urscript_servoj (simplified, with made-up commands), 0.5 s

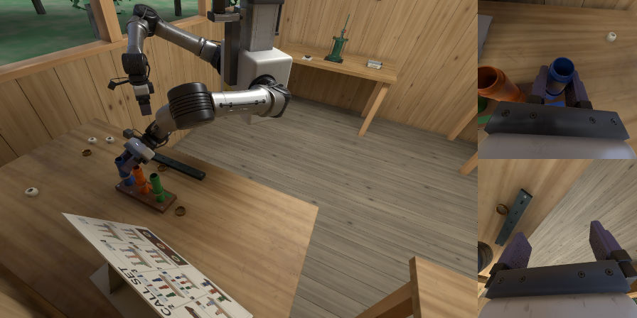R joints 117 27 -111 110 -70 75 -101, 461 -80 199, 1 0 -100, -6 -100 0, 94. L joints 110 21 -135 113 -148 83 -47, 594 161 115, 85 31 -42, 35 -94 0, 29. Torso joints 453. Base. Camera 527 841 692, -38 -64 -67, -89 46 6
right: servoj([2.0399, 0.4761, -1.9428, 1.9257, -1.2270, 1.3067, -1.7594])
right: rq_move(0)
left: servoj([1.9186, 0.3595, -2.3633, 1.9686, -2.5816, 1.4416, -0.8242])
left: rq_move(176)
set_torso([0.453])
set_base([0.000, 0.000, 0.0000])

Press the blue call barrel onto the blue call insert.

right: servoj([2.0390, 0.4758, -1.9434, 1.9259, -1.2279, 1.3062, -1.7588])
left: servoj([1.9085, 0.3556, -2.3681, 1.9638, -2.5901, 1.4431, -0.8167])
left: rq_move(143)
set_base([0.000, 0.000, 0.0001])
